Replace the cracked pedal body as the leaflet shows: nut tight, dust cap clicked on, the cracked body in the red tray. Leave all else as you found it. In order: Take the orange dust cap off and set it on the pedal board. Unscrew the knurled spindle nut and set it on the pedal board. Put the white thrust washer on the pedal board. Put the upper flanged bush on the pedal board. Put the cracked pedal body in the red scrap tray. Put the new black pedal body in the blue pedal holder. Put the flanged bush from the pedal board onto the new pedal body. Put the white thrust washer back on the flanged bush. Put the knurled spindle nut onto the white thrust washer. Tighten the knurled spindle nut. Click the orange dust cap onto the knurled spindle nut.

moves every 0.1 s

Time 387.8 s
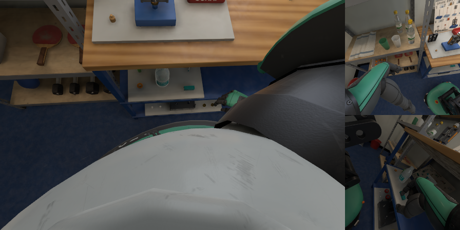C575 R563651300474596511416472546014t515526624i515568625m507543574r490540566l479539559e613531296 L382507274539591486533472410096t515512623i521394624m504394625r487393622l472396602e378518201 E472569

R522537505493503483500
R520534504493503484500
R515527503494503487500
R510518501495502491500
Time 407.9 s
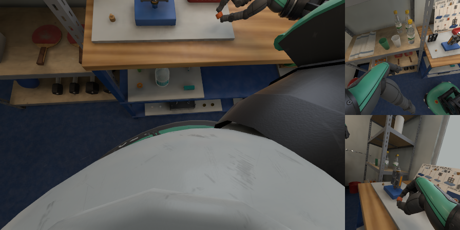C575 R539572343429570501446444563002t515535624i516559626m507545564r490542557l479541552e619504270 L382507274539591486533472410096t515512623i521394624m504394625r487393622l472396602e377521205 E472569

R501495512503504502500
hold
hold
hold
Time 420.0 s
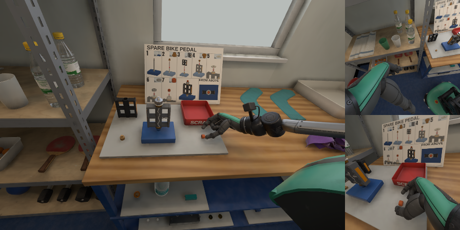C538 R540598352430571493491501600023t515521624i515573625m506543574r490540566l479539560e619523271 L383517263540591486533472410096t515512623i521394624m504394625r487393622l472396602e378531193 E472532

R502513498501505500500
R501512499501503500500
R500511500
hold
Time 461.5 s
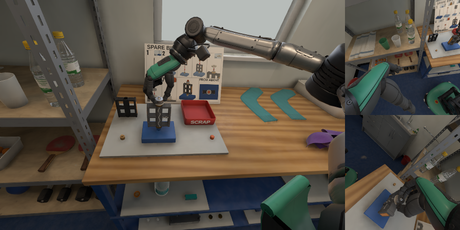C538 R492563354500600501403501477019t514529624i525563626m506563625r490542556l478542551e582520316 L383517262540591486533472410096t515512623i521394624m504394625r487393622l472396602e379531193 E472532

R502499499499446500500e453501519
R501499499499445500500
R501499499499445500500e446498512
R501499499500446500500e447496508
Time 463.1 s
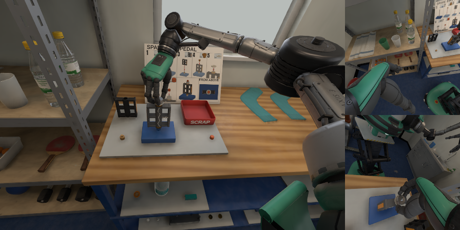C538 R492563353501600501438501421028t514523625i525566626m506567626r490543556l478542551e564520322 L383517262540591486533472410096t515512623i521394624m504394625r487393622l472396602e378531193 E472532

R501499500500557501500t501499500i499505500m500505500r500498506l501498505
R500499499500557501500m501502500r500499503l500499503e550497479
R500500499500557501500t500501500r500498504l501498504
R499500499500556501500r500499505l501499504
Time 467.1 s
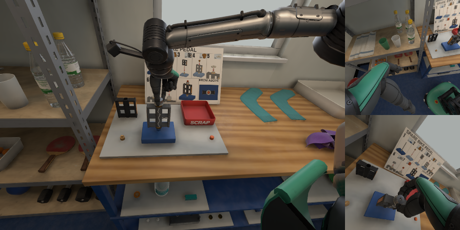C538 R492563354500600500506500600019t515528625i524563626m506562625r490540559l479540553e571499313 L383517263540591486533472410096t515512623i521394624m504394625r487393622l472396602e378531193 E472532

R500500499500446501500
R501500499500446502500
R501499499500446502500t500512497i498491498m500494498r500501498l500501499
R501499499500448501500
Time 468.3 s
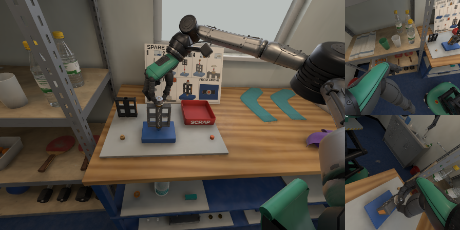C538 R492563353499600501419500442019t513528624i525563626m506563625r490543556l478542551e578521318 L383517262539591486533472410096t515512623i521394624m504394625r487393622l472396602e379531193 E472532

R502498499499445500500t502511497i498491497m500492497
R501499499499446500500e446500513
R501499499499446500500e445494508
R501498499499459499500
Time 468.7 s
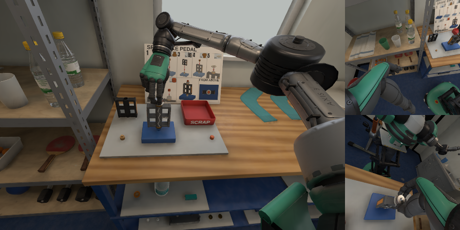C538 R492563353499600500473500404019t513528624i524562625m506563625r490543556l478542551e557520323 L383517262539591486533472410096t515512623i521394624m504394625r487393622l472396602e379531193 E472532

R501498499500480499500
Rt503513497i498492498
hold
R501499500500500500500
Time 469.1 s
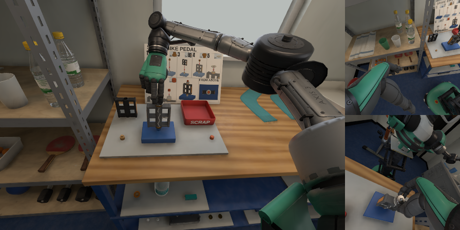C538 R492563353499600500491500400020t514527624i524562626m506562625r490543556l478542551e551520323 L383517262540591486533472410096t515512623i521394624m504394625r487393622l472396602e378531193 E472532

hold
hold
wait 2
R501499499500502500500t502507499i499495499m500496499
R501499500500506500500t500501500i500499500m500499500
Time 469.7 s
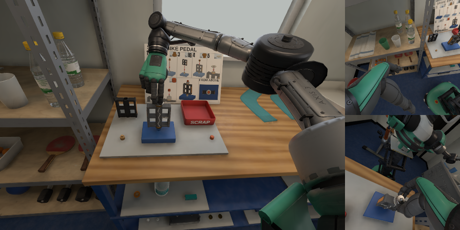C538 R492563353500600500489500401021t514527625i524562626m506562625r490543556l478542551e551520324 L383517262540591486533472410096t515512623i521394624m504394625r487393622l472396602e379531193 E472532

R501499500500515500500t500499500i500501500m500501500
R502499500500527500500t500499500i500502500m500502500
R502499500500541500500t501498500i500502500m500502500e540499495
R501499500499551500500t501498500i500503500m500502500
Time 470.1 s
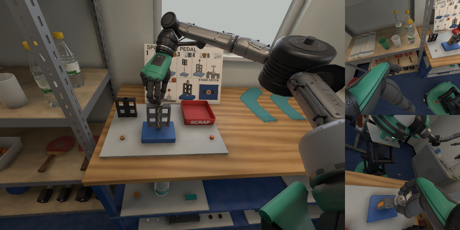C538 R492562353500600501449501414026t514525625i524565626m507566626r490543556l478542551e561520323 L383517262540591486533472410096t515512623i521394624m504394625r487393622l472396602e378531193 E472532

R501499500499557500500t501497500i500506500m500505499r500498502l500499502e554498486
R500499500499558500500t501499500r500499504l500499503
R500499500500558501500i500502500m500504499r500499503
R499500499500558501500m500501500r500499506l501498504e541496478
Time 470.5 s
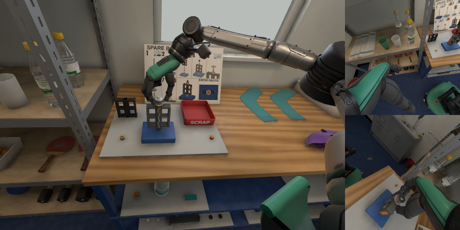C538 R493563354501600500403501478032t515523625i524570626m507571625r490541560l478541554e581520316 L383517263540591486533472410096t515512623i521394624m504394625r487393622l472396602e378531193 E472532

R499499499500555501500i500500499m500499500
R499499499500552501500i500500499r500499504l501499503
R499500499500550501500
R499500499500550501500r500500502l500500502
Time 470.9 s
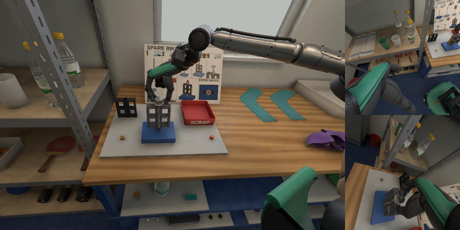C538 R493563354501600499409501541031t515523625i524570625m507570625r490540565l479539558e591517310 L383517263540591486533472410096t515512623i521394624m504394625r487393622l472396602e378531193 E472532

R499499499500551500500
R498499499501552500500
R498500500501554499500
R499500500500556499500
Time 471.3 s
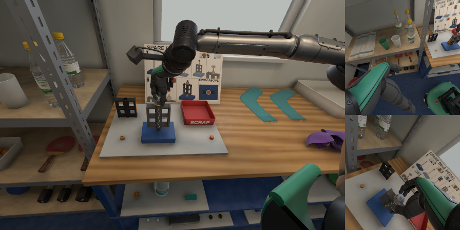C538 R492563354500600499469501595031t515523625i524570625m507570625r490540566l479539559e586512311 L383517263539591486533472410096t515512623i521394624m504394625r487393622l472396602e378531193 E472532

R499500500500557499500
R499500500500558499500e449477512
R499500499500558499500
R499499499500557499500e445483506
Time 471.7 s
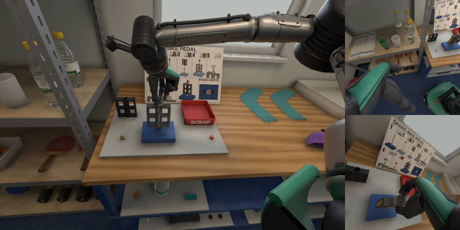C538 R492562354499600500548501588031t515523625i524570625m507570625r490540566l479539559e567503316 L383517262539591486533472410096t515512623i521394624m504394625r487393622l472396602e378531193 E472532

R499500499500557498500
R500500499500557498500e451496503
R500501498499557499500e453495499
R499500498499557499500e459497497
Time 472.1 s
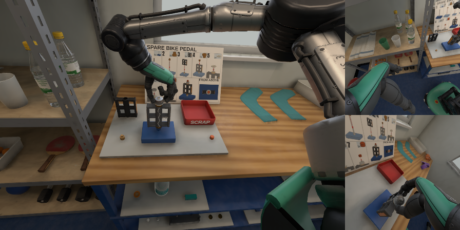C538 R492562354499600500597501526031t515523625i524570625m507570625r490540566l479539559e548500317 L383517262539591486533472410096t515512623i521394624m504394625r487393622l472396602e378531193 E472532

R499499498500549499500e468501498
R499500499500528500500
hold
hold
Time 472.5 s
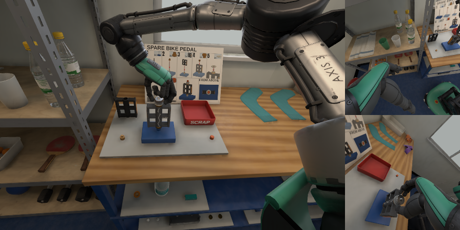C538 R492562353500600500600501491031t515523625i524570625m507570625r490540566l479539559e539501316 L383517263540591486533472410096t515512623i521394624m504394625r487393622l472396602e378531193 E472532

hold
hold
R500500500499499500500t500503499i500499500m500499500
R501500500499498499500t500507499i500496500m500495500
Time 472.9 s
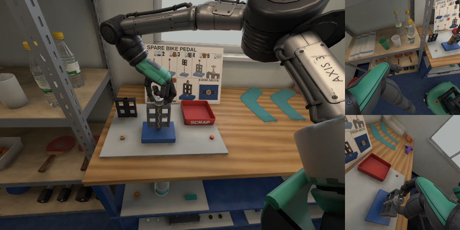C538 R492563353500600500600500492029t515525624i524569625m506569625r490540566l479539559e539501316 L383517263540591486533472410096t515512623i521394624m504394625r487393622l472396602e378531193 E472532

R501500500500497500500t500506500
R500500499500495500500t500499500i500496500m500495500
R501499499500492500500i500496500m500495500
R501499500500487500500i500496500m500495500
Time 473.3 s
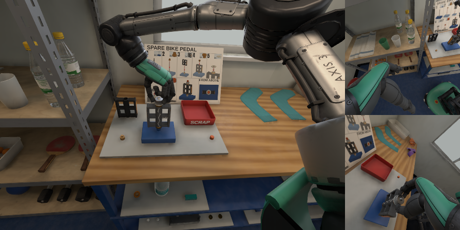C538 R492563353500600500600500501024t515524624i524564625m506562625r490540566l479539559e540501316 L383517263540591486533472410096t515512623i521394624m504394625r487393622l472396602e378531193 E472532

R501499501500475500500i500495500m500495500e512491496
R500500501500464501500i500498500m500501500
R500500500501454501500t501506499m500499499
R500500501500449501500t501511498i499498499m500497498r500500497l500501498e536491495
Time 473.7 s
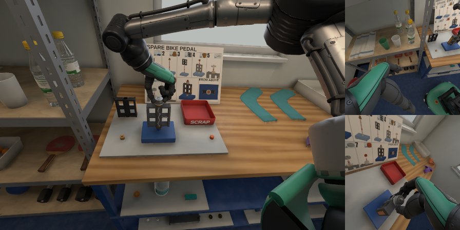C538 R492562354500600500589500545023t515525624i524563626m506562625r490540566l479539559e548497315 L383517262540591486533472410096t515512623i521394624m504394625r487393622l472396602e378531193 E472532

R500499501500447501500t501513497i499495498m500494498l501500497
R500499500500446501500t500511498i499494498r500500497l501501497e546500494
R499500499500446501500i499493498r500500497l501501498e552513496
R500499499500446501500m499494498l500500498
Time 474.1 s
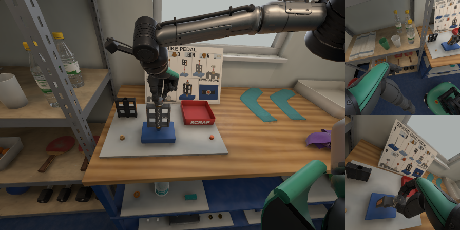C538 R492562354500600499524501597020t516527624i524564625m507561625r491540562l479540556e566497313 L383517262540591486533472410096t515512623i521394624m504394625r487393622l472396602e378531193 E472532

R500500499500446501500r500500497l500500498
R500499499500446501500
R500499498500446501500r500500497l500501498
R500499498500446502500e532526491
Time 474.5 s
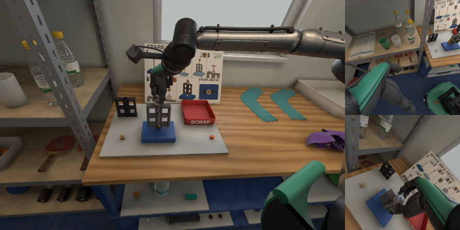C538 R492562354501600500449500586020t516528624i524564626m506562626r491540559l479540553e586509310 L383516262540591486533472410096t515512623i521394624m504394625r487393622l472396602e378531193 E472532

R501499498499448502500
R501499498499450501500t499509498m500493497r499501499l500501498
R501499498499450501500
R501499498499449501500
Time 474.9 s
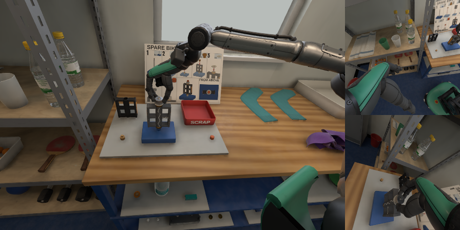C538 R492562354501600501405501531020t515528624i524564626m506562626r490541557l478542551e591516309 L383517262540591486533472410096t515512623i521394624m504394625r487393622l472396602e379531193 E472532

R502499498499448501500r500501499
R502499498499446501500
R502499498498445501500
R502499498498445501500t499508498i499491497m500491496r500502499
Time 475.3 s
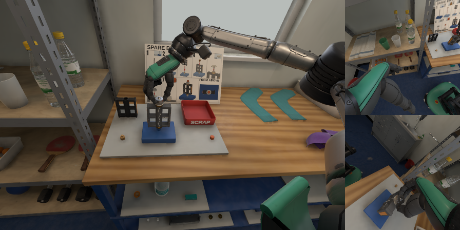C538 R492563354500600501410501457020t515528624i524564626m506563626r490542556l478542551e581520316 L383517262540591486533472410096t515512623i521394624m504394625r487393622l472396602e379531193 E472532

R502499498498446500500e452501519
R502499498499446500500
R502498499499445499500e444497512
R501499499499446499500e444496508
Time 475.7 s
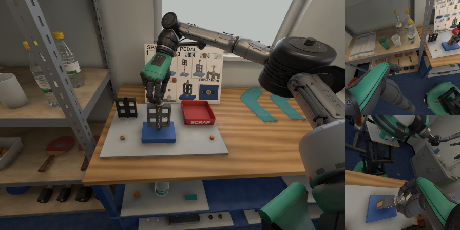C538 R492563354499600501456501410020t514528624i524563625m506562626r490543556l478542551e562520323 L383517262540591486533472410096t515512623i521394624m504394625r487393622l472396602e379531193 E472532

R501498499499461499500
R501498499499482499500t501506498i498494498m501493497
Ri498495499
Rt501508498
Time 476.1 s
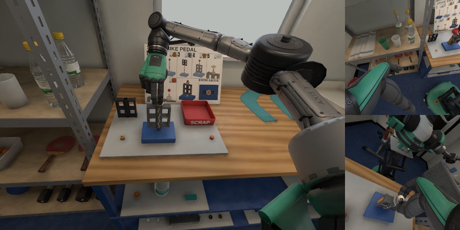C538 R492563353500600500490500400020t514527624i524563625m506562625r490543556l478542551e551520324 L383517263540591486533472410096t515512623i521394624m504394625r487393622l472396602e378531193 E472532

R501500500500500500500t501510498i499494498
hold
R501499500
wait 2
R501499500500502500500t501505499i499497499m500496499
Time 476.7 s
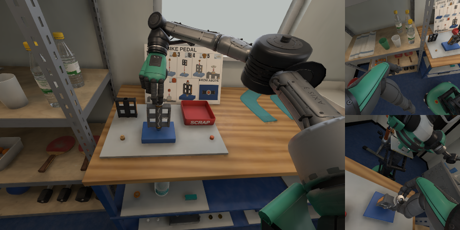C538 R492563353500600500491500400020t514527624i524563625m507562625r490543556l478542551e551520324 L383517263540591486533472410096t515512623i521394624m504394625r487393622l472396602e378531193 E472532

R502498500500505500500t500499500i500499500m500499500
R502498500499515500500i500501500m500501500
R502499500499527500500t500498500i500501500m500501500
R502500500500541500500t500498500i500502500m500502499e539500496
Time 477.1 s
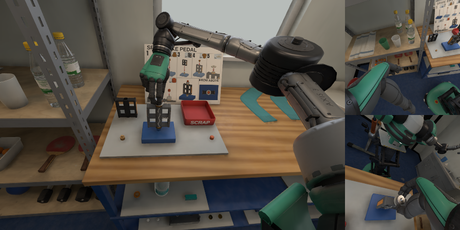C538 R492563353500600500471500404024t514525624i524564625m507565626r490543556l478542551e556520323 L383517263540591486533472410096t515512623i521394624m504394625r487393622l472396602e379531193 E472532

R501499500500551499500t500497500i500503500m500502499
R501499500499557500500i500503500m500502499e554497486
R500500499499558500500t500499500
R500499499500559501500i500501500m500500499
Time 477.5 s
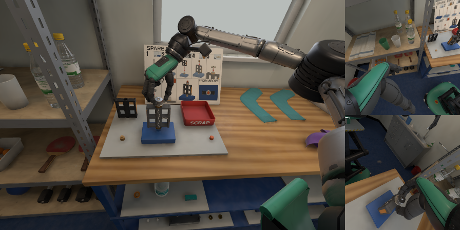C538 R492563354502600500409502458030t514523624i524568625m507568625r490543556l478542551e576520318 L383517263540591486533472410096t515512623i521394624m504394625r487393622l472396602e378531193 E472532

R500499499500558501500e543497477
R500499499500555501500
R499499499499552501500m500498500
R499499499500550501500
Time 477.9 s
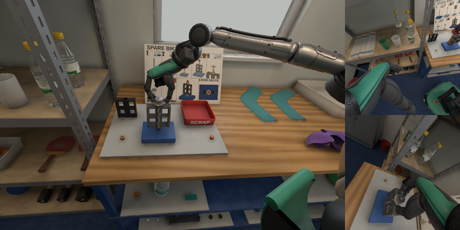C538 R493563354501600500403501525031t514523624i524568625m507569625r490543556l478542551e590518311 L383517262540591486533472410096t515512623i521394624m504394625r487393622l472396602e378531193 E472532

R499500499500550500500m500498500e505488493
R499500499500551500500
R499500500500552500500
R499500500500554499500e474476508
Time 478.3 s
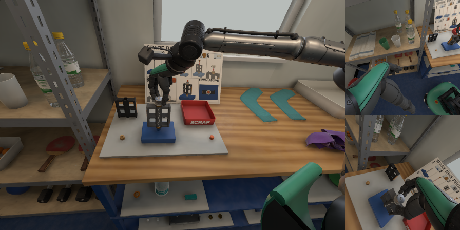C538 R492562354500600499443501582030t514523624i524568625m507567625r490543556l478542551e589513310 L383517262540591486533472410096t515512623i521394624m504394625r487393622l472396602e378531193 E472532

R500500500500556498500m499500500
R500500500501557498500t501501500i500501500m500503500r500499502l500499501e453472512
R499500500500557498500m500503500r500498506l500498505
R499500499500557498500r500498504e445482510
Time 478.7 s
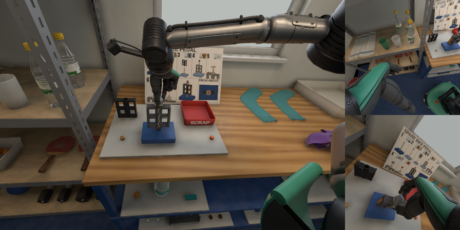C538 R492562354499600500529501596031t514523624i524569625m507569625r490541560l478540554e572503314 L383517263539591486533472410096t515512623i521394624m504394625r487393622l472396602e378531193 E472532

R500501499500557499500i500501500r500499506
R500500499500557499500r500499505l501499503e448495506
R499500498499557499500l501499503
R499500497498557498500e454501502
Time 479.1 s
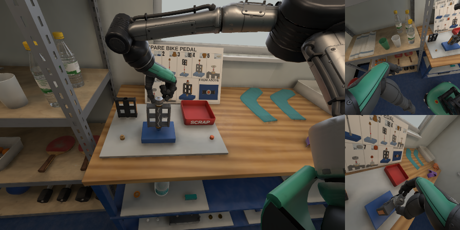C538 R492562354499600501584500554032t515523624i524570625m507570625r490540565l479539558e552500317 L383517262539591486533472410096t515512623i521394624m504394625r487393622l472396602e378531193 E472532

R500501497498557498500r500500501e459501499
R499500498499549499500l500500501e467497495
R499500499500528500500
R500498500500509500500
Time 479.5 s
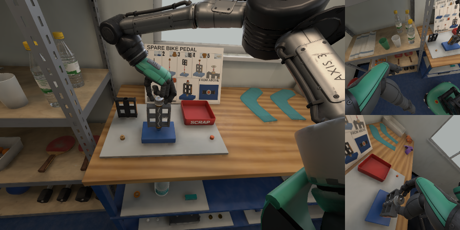C538 R492562353500600500600500491031t515523624i524570625m507570625r490540566l479538559e539500316 L383517262540591486533472410096t515512623i521394624m504394625r487393622l472396602e379531193 E472532

hold
hold
R500500499
Rt500502500i500498500m500498500
Rt500505500i500495500m500495500
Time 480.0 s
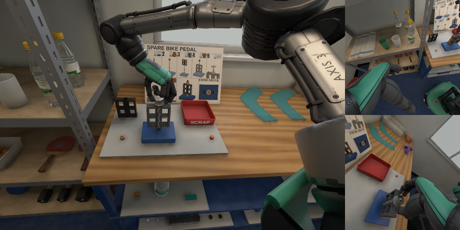C538 R492562353500600500600500492031t515523624i524570625m507570625r490540566l479538559e539500316 L383517263540591486533472410096t515512623i521394624m504394625r487393622l472396602e378531193 E472532

R500500500500498500500
R500500500500497500500t501500500i500495500m500495500
R500500500500496500500t500499500i500495500m500495500
R500500500500493500500i500495500m500495500
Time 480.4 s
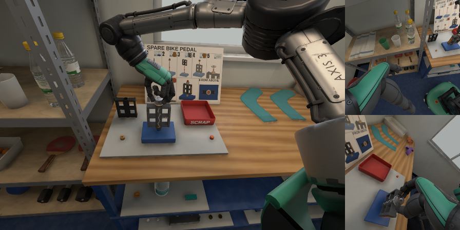C538 R492562353500600500600500494024t515525625i524564626m507564625r490540566l479538559e539500316 L383517263540591486533472410096t515512623i521394624m504394625r487393622l472396602e378531193 E472532

R500500500500488501500i499500500m500495500
R500500500500477501500t500505499i499498499m500499499e511490496
R500500501500466500500t501510498i499495498m499497498r500500498l500501499
R500499501500455500500t501511498i499494498r500500497l501500497
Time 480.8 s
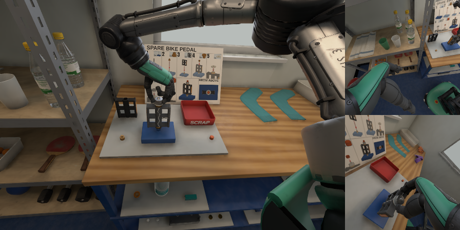C538 R492563353500600500598500519022t515525624i524563626m507561625r490540566l479539559e543497315 L383517263540591486533472410096t515512623i521394624m504394625r487393622l472396602e378531193 E472532

R500499501500448501500i499494498m500496498r500500497l501501497e536491495
R500499501500445501500t500511497i499493498m500495498r500500497
R500499500500444501500r500500497l500500498e551507498
R500499500500443501500r500500497l500500498
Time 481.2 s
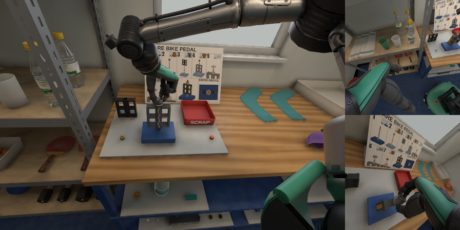C538 R492562354500600499560500580020t515527624i524563625m506561625r490540562l479540556e560496313 L383517263540591486533472410096t515512623i521394624m504394625r487393622l472396602e378531193 E472532

R500499499500443501500r500500497l500500498
R500498499500444501500
R500498498500444501500r500501497l500501498e549527490
R500498498500445502500
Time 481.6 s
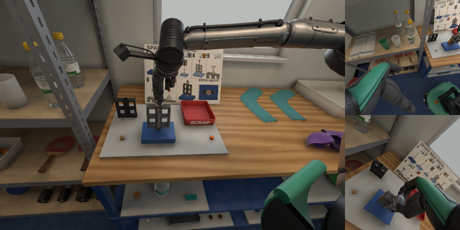C538 R492562354501600500474501597020t515527624i524563626m506561625r490540558l479540553e582506311 L383517263540591486533472410096t515512623i521394624m504394625r487393622l472396602e378531193 E472532

R500498498500447502500
R501497498500449502500t500509498r499501499l500501499e520520494
R501498498499450501500
R500498499499450501500e500522507
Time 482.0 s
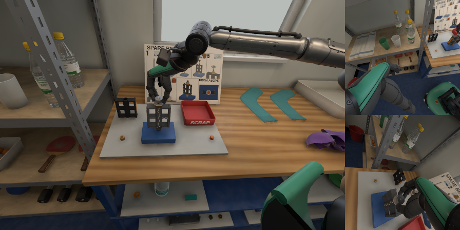C538 R492562354501600501416500554020t514528624i524564626m506562625r490542557l478541551e591514308 L383517263540591486533472410096t515512623i521394624m504394625r487393622l472396602e378531193 E472532

R501499499499448501500r500502499
R502499499499453501500
R501497499499471501500
R501496499
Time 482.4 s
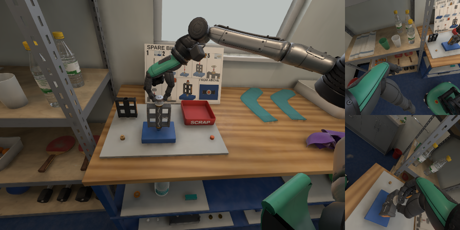C538 R492561354500600501400500496020t513528624i524563626m506562625r490543556l478541551e587520313 L383517262540591486533472410096t515512623i521394624m504394625r487393622l472396602e379531193 E472532

R501496499
R501496499t503509498i499492498
hold
R501498499499501500500
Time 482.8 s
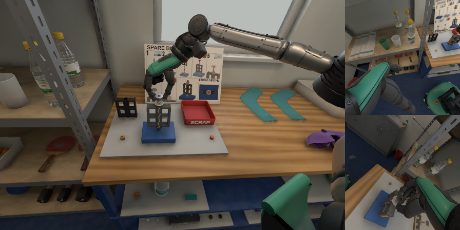C538 R492560354500600500400500495020t514528624i524563626m506562625r490543556l478541551e587519313 L383517263540591486533472410096t515512623i521394624m504394625r487393622l472396602e378531193 E472532

R501498499
R501498499500500500500
hold
hold
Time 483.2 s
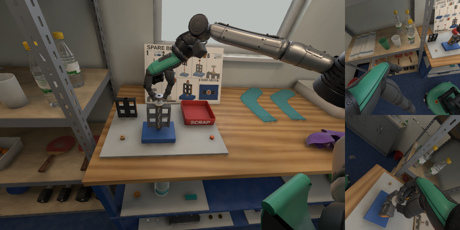C538 R492560354499600501400499495020t515528624i525563626m506562625r490543556l478541551e587519313 L383517263540591486533472410096t515512623i521394624m504394625r487393622l472396602e378531193 E472532

R503491499499500499500
R506484499t501511497i498491497m500493497
R517484498499504499500
R530490497500510500500t501507499i498493498m500496499
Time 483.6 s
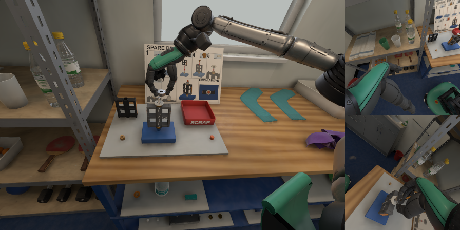C538 R495555354500600500400500496020t515527624i524562625m506561625r490543556l478541551e588519312 L383517263540591486533472410096t515512623i521394624m504394625r487393622l472396602e379531193 E472532

R543495497500521500500t501508498i499494498m500497499
R550500497499530500500t501510498i499494498
R552507496499535499500t501512497m500496498
R549515496499536499500t502513497i498493498
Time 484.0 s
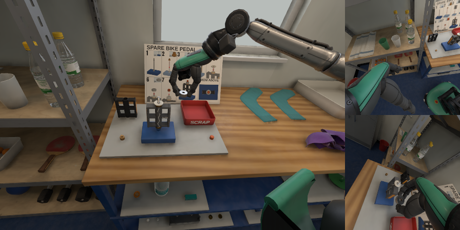C538 R514555353500600500406500534020t515526624i524562625m506561625r490543556l478541551e604526299 L383517263540591486533472410096t515512623i521394624m504394625r487393622l472396602e378531193 E472532

R541527497500536499500
R534538498500536499500
R526546498500535499500
R520549498499535499500
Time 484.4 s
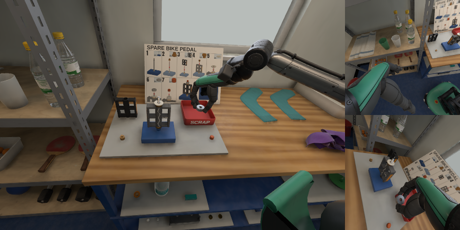C538 R529570352499600500435500576020t515527624i523562625m506561625r490543556l478541551e614536286 L383517263540591486533472410096t515512623i521394624m504394625r487393622l472396602e378531193 E472532

R516551499499536499500e504510489
R515551499500535499500
R513548499500531499500
R512545499500526499500
